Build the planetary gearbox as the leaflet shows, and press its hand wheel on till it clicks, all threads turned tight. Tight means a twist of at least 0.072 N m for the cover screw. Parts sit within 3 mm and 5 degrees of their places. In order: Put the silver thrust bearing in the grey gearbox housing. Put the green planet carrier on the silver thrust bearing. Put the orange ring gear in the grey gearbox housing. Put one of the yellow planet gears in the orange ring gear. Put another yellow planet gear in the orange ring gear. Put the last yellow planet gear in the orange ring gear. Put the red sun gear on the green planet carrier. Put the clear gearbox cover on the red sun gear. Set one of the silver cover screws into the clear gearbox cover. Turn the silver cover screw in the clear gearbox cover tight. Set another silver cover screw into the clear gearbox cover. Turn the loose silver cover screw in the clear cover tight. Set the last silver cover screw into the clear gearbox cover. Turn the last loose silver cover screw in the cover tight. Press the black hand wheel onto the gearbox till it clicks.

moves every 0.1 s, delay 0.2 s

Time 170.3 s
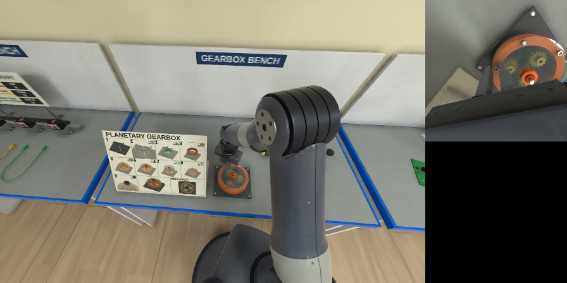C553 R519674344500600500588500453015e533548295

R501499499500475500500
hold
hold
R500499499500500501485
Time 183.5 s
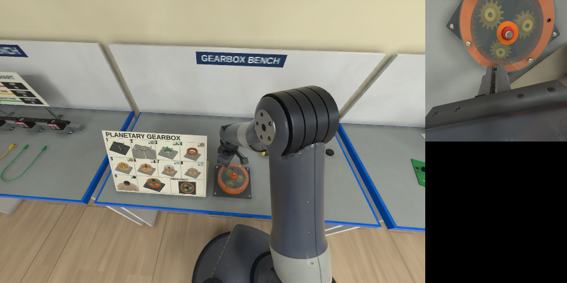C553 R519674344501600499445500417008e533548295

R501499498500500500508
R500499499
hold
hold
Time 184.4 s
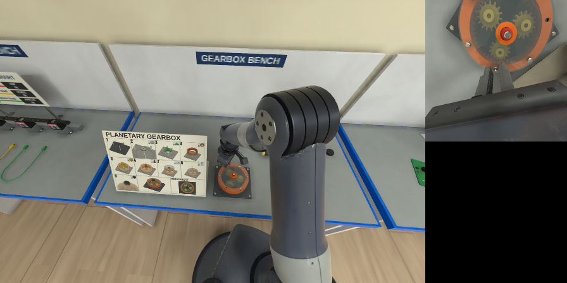C553 R520673344501600499445500417016e533547295

R551490502500494500500
R555492500500494500500
R555495496500494500500
R555496494500494499500
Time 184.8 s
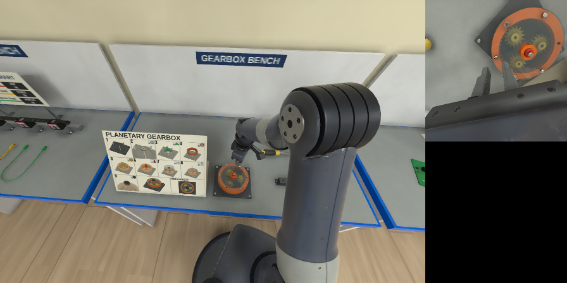C553 R536667345500600499450499413025e543544291

R555498492501494499500
R554500490501494499500
R553502487500494499500
R553503485500495499500
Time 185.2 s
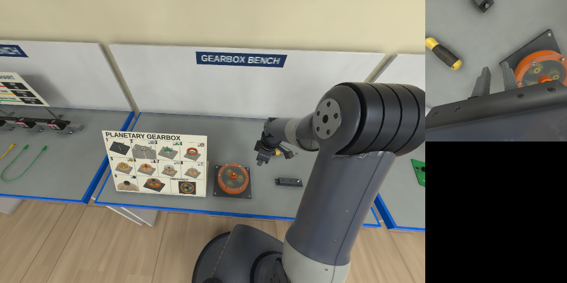C553 R559666343500600500458500409025e554542289

R552506483500495500500
R551507481500495500500
R549509479500495499500
R543509480500495499500
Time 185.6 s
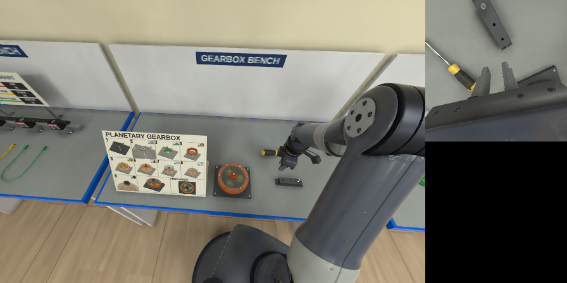C553 R582667337499600500466500406025e566542287

R532508483500496499500
R521505488500497499500
R510502493
hold
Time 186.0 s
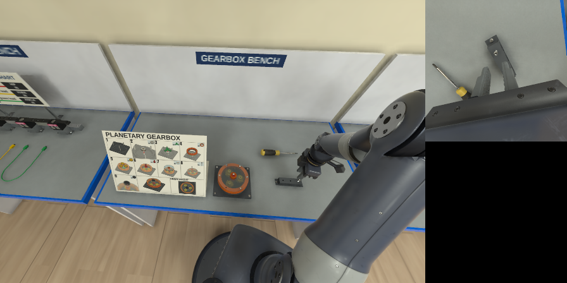C553 R600671329499600500473500404025e576544285

R500500499
hold
hold
hold
hold
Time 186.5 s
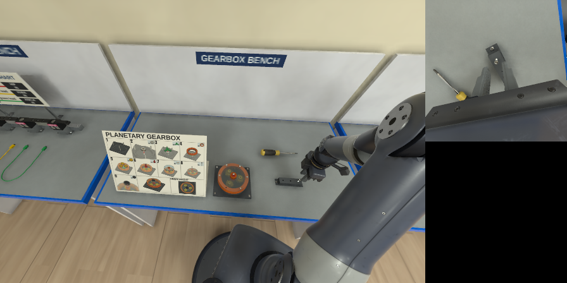C553 R602672327500600500474500403025e577544285

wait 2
R499505500
R499512500
R500515500
R500514499
R500512500
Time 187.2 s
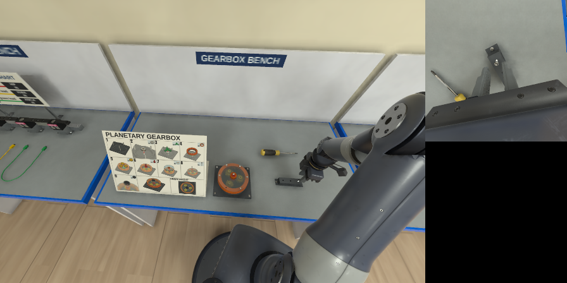C553 R602676327500600500474500403025e578546287

R500510499
R500505499
hold
hold
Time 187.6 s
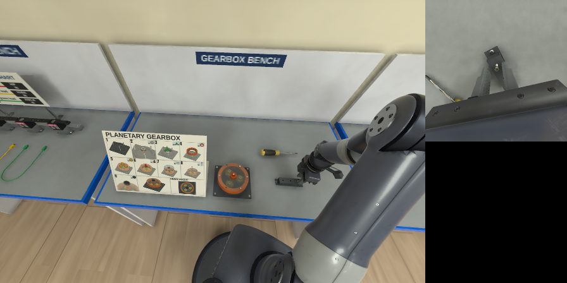C553 R602681328500600500474500403025e580549290

R500499499500500500476
hold
hold
hold
hold
